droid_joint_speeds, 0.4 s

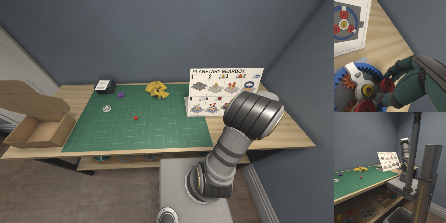R joints 5 16 -47 118 -18 20 45, 325 -355 63, -1 1 -100, 22 -97 -1, 29, tips 13 18 105, 20 60 105, 5 60 105. Torso joints 452. Base. Camera 14 155 616, 61 -2 -79, -4 -100 0

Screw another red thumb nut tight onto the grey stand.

[1.89, -0.10, 1.66, -0.04, 1.87, 0.03, -3.12, 0.64, 0.000, 0.000, 0.000, 0.000, 0.000, 0.000, 0.000, 0.000, 0.000, 0.000, 0.000, 0.000, 0.000]
